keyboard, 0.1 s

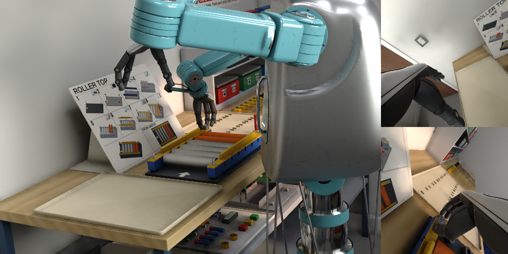R 8 555 2084, 0 100 0, 49 0 87, 28, tips 20 27 124, 21 69 125, 4 71 125. L -128 287 1497, 0 100 0, 99 0 -16, 96, tips 15 12 123, 21 -106 124, 4 -106 125. Base. Camera 623, -2 26 97, 100 8 0

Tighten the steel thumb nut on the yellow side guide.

R> z9 thumb 2 3 1 index 0 -1 0
